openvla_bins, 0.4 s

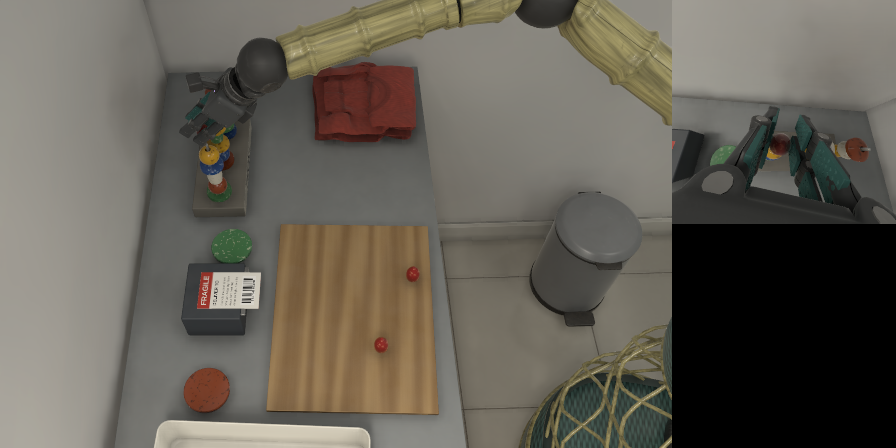R -258 -183 1299, -60 33 73, 20 -82 54, 25. Base. Camera 1234, -1 -55 -84

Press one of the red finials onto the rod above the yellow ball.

128 137 140 128 128 128 34 128 128 128
